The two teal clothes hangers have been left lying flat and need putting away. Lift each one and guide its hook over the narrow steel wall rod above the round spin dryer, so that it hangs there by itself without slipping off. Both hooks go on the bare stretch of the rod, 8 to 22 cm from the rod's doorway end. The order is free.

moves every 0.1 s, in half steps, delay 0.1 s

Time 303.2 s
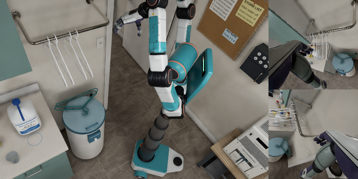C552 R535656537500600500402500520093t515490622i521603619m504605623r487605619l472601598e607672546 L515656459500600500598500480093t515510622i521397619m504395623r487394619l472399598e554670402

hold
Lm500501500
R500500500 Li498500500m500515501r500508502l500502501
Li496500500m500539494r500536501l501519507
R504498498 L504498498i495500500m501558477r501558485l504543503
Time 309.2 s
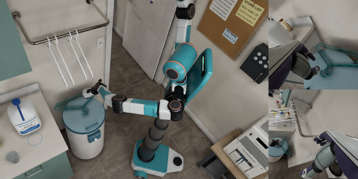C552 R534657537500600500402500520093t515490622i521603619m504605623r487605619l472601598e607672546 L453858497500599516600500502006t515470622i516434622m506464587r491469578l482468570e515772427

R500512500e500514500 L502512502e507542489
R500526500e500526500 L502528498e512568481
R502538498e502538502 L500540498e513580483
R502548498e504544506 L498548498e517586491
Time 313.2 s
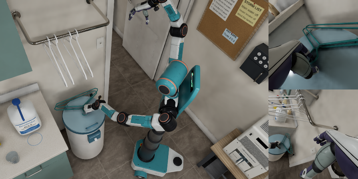C552 R534693537500600500402500520093t515490622i521603619m504605623r487605619l472601598e607708546 L453914497499599516600500503002t515466622i515434623m506464587r491469578l482468570e530834434

L500498500i500501500
Lt500497500i500501500
Lt500497500
Lt500498500i500502500
Li501503500
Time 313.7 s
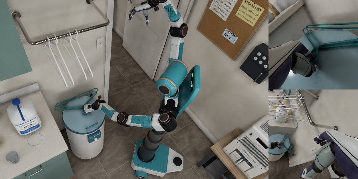C552 R534693537500600500402500520093t515490622i521603619m504605623r487605619l472601598e607708546 L453914497499599516600500503000t515462622i515436622m506464587r491469578l482468570e530834434

Li501503500
Li501504499
Li501505499
hold
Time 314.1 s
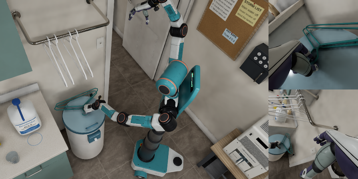C552 R534693537500600500402500520093t515490622i521603619m504605623r487605619l472601598e607708546 L453914497499599516600500503000t515462622i517441622m506464587r491469578l482468570e530834434

Li499496501
Li499496501
Li500499500
Li500504499
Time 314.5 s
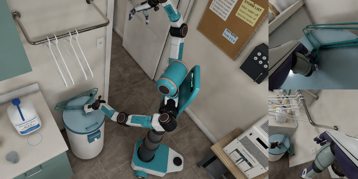C552 R534693537500600500402500520093t515490622i521603619m504605623r487605619l472601598e607708546 L453914497499599516600500503000t515462622i516441622m506464587r491469578l482468570e530834434

hold
Li499497501
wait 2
Li500502500
Li501504499
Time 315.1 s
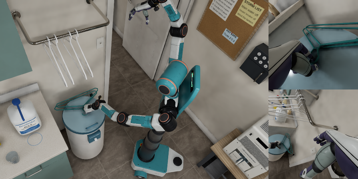C552 R534693537500600500402500520093t515490622i521603619m504605623r487605619l472601598e607708546 L453914497499599516600500503000t515462622i516438622m506464587r491469578l482468570e530834434

Li501505499
hold
Li499496501
Li499496501
Li500499500
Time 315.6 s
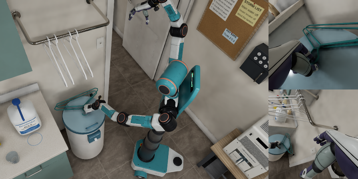C552 R534693537500600500402500520093t515490622i521603619m504605623r487605619l472601598e607708546 L453914497499599516600500503000t515462622i516439622m506464587r491469578l482468570e530834434

Li501504500
hold
Li500497501
Li500499500
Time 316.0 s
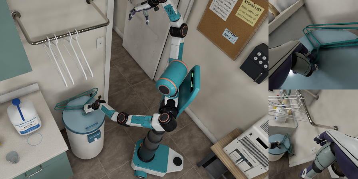C552 R534693537500600500402500520093t515490622i521603619m504605623r487605619l472601598e607708546 L453914497499599516600500503000t515462622i517442622m506464587r491469578l482468570e530834434

Li500501500
Lt501492497i501510497m500500498r500500499l501500499
Lt500499500i499499500m500500499r500500499l501500500
Li499500500
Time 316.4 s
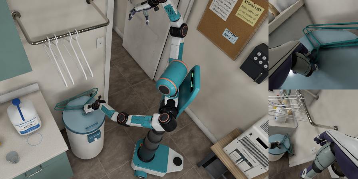C552 R534693537500600500402500520093t515490622i521603619m504605623r487605619l472601598e607708546 L453914497499599516600500503000t516460622i517444621m506463586r491469578l482468570e530834434

Lt501490496i501507498m500501499r500501499l501500500
Lt503477488i504523491m500502496r500501496l501500497
Lt505467480i507532484l502501496
Lt503475486i504523489m500502496r500501496
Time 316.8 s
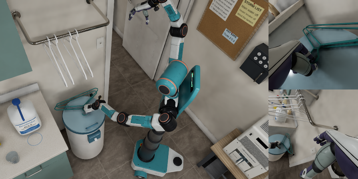C552 R534693537500600500402500520093t515490622i521603619m504605623r487605619l472601598e607708546 L453914497499599516600500503000t516458621i517447620m506464585r491469576l482468568e530834434

Lt502480492i503515493m500502496r500501496l502501496
Lt502485495i502510496m500502496r500501496l501501496
Lt501489497i501506498m500502496r500501496
Lt501491497i501504499r500501496l501501496
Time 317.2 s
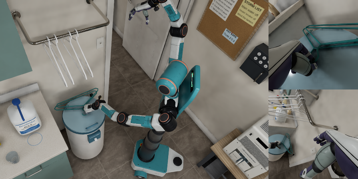C552 R534693537500600500402500520093t515490622i521603619m504605623r487605619l472601598e607708546 L453914497499599516600500503000t515458622i518448620m506464584r492471572l483470562e530834434

Lt501493498i500503499m501502496r500501496l501500497
Lt501494498i500502499m501502496r500500496l500499499
L499492492t501494499i500501500r500499498l500499502e488496479
L500484480t500500499i499498500r500499501l500499504e475494454
L504476468m500502498r500499503l500499505e475498434
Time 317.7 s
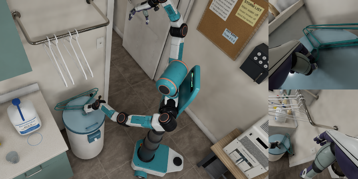C552 R534693538500600500402500520093t515490622i521603619m504605623r487605619l472601598e607708546 L452913495499599516600501503000t515459622i517447620m506464583r492471569l483469560e527833429

L510466469500502500500t500500499m500502499r500499503l500499505
L512450479500504500500i500499500m500501500r500500503l500499505
L504432496500506500500m500500501
L493422511498510502500t499500500m500500501r499500502l500499503
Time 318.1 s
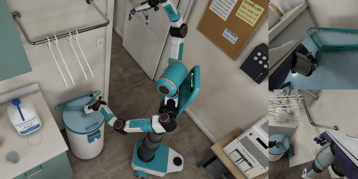C552 R534693537500600500402500520093t515490622i521603619m504605623r487605619l472601598e607708546 L454902490499599516600501500000t515460622i517445621m506465582r492470574l483469566e523832416

L486420521498512504500m500500502
L482422527498514504500l500500502e476460504
L479424534496516506500t500499500r500500501l500500502
L475430542496520506500t500494500i500502500
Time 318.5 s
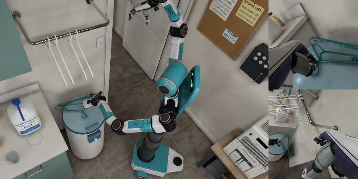C552 R534693537500600500402500520093t515490622i521603619m504605623r487605619l472601598e607708546 L451887495497599514600504491000t515461622i517445621m506465584r491469576l482468567e518824416

L472436548495524508500
L470444548495528510500
L470456546495532512500m500500501
L473466542495534512500
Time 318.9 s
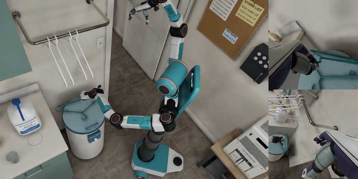C552 R534693537500600500402500520093t515490622i521603619m504605623r487605619l472601598e607708546 L444874505493599511595510471000t516460623i517445621m506464584r491470577l482468568e516816425

L477474538495532512500
L481474533495532514500t499495498
L486474529493532513500
L490470521493532511500e497472514
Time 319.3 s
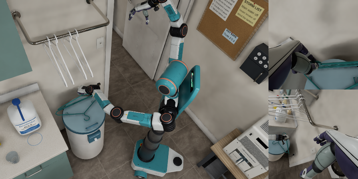C552 R534693537500600500402500520093t515490622i521603619m504605623r487605619l472601598e607708546 L439868513486599509584516448000t516459623i517446621m506464585r491469577l482468568e516811433

L499466518495534512500e490472499
L501460510495534512500
L508458507493532511500
L510458505493530510500
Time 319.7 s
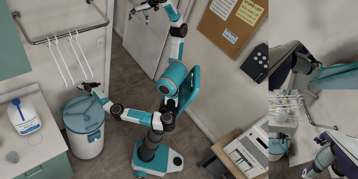C552 R534693537500600500402500520093t515490622i521603619m504605623r487605619l472601598e607708546 L439859517479597508563520425000t516459623i517446621m506464585r491469577l482468568e514806431

L510462505495528508500t499500499i500499501
L506474502498518506500t499501499
L502490500
hold
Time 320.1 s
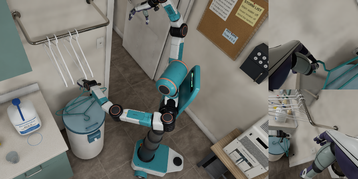C552 R534693537500600500402500520093t515490622i521603619m504605623r487605619l472601598e607708546 L440853518475597508551520417000t516461623i517445621m506464585r491469577l482468568e513804429

hold
hold
hold
hold
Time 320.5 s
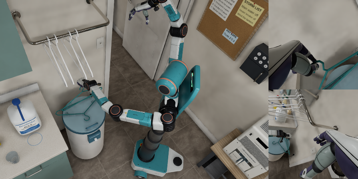C552 R534693537500600500402500520093t515490622i521603619m504605623r487605619l472601598e607708546 L440853518476597508552520417000t515461622i517444621m506464585r491469577l482468568e513804429

L502500498
hold
hold
L508482501498504502500
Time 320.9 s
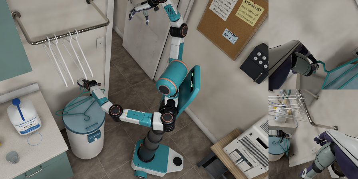C552 R534693537500600500402500520093t515490622i521603619m504605623r487605619l472601598e607708546 L440853518476597509552520417000t515461622i517444621m506464585r491469577l482468568e513804429

L516462503498508506500t500494499i500502499
L520448504495510508500
L526440504495512508500
L532432506495514512500t499494498i500503499
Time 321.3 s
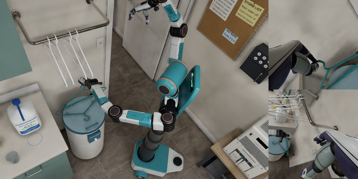C552 R534693537500600500402500520093t515490622i521603619m504605623r487605619l472601598e607708546 L443845518472596507546520413000t516459623i517445620m506464585r491469577l482468568e511800424

L538426507493518513500t500489497i501508498m500501498r500500498l501500499e488460473
L542416505491522515500t501483494i503514496m500502496r500501496l501500497e488450475
L546410504493524517500t502476489i504520492m500502496l502501496
L550408504493524517500m500502496r500501496l502500496
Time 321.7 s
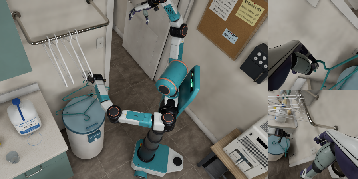C552 R534693537500600500402500520093t515490622i521603619m504605623r487605619l472601598e607708546 L451827520462592507530520407000t516458623i519447620m506464584r491470575l482469566e508790418

L548406502493524517500t501479491i501514494m501502496r500501496l501500496
L548404500495524518500t503482492i502510496m501502496r500501496l501500496
L546404496496524520500t502484494i501508497r500501496l501501496e498452474
L543404491498524520500t502487495i499506498m500502496r500501496l501500496e498448472
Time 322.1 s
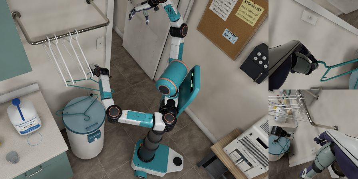C552 R534693537500600500402500520093t515490622i521603619m504605623r487605619l472601598e607708546 L463803520449585512506518402000t515458623i519448620m506464582r492471570l484469561e507780412

L541404489500524520500t502489496i500504498r500501496
L539404487501524518500t501491497i500503499m500501496r500500497l500500501
L537400485503524518500t500492497i500502499m500501496r500499499l500500503
L533402483502522520500t500493498m501502497r500498502l500500505
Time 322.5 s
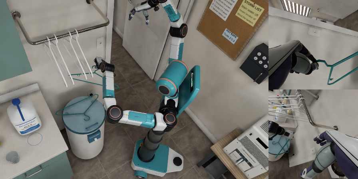C552 R534693537500600500402500520093t515490622i521603619m504605623r487605619l472601598e607709546 L470784518441577522488518402000t516458623i518447620m506464581r492472567l484469558e508771406

L531402482502522520500i500502500m501502499r500499503l500499506
L530400480502522520500t500494498m500501501r500499503l500499506e508464477
L528402478504522520500t500494498i500501500m500501502r500499503l500499505e510460475
L526402474505522518500m500500502r499499502l500500504e510466477
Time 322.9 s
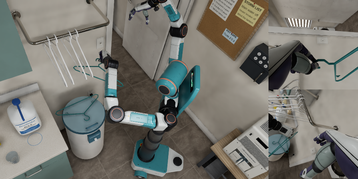C552 R534693537500600500402500520093t515490622i521603619m504605623r487605619l472601598e607708546 L478759514433565536466517407000t516459623i517446620m506465581r492470573l483469564e510762401

L524402472505522518500t499495498m500500502r499500502l500500503
L524402472504522520500m500500503l500500503
L522404470504522520500r500500501
L523404468507522519500l500499502
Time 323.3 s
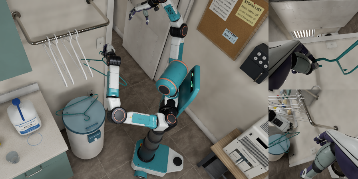C552 R534693537500600500402500520093t515490622i521603619m504605623r487605619l472601598e607708546 L483737508431553550448513415000t516459623i517446621m506465582r491470576l482469567e511757398

L523404466507520519500
L517404465506520521500e510472495
L508404469508518523500m500500503e510470501
L490404475510516525500l500500501e509474513
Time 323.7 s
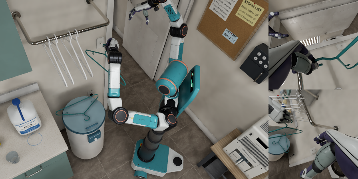C552 R534693537500600500402500520093t515490622i521603619m504605623r487605619l472601598e607708546 L486718502433541562436509424000t516458623i517446621m506465582r491469576l482468568e513751397

L471410482512512525500
L455424490512508523500
L444440498512504523500t499496499
L440456503511498519500
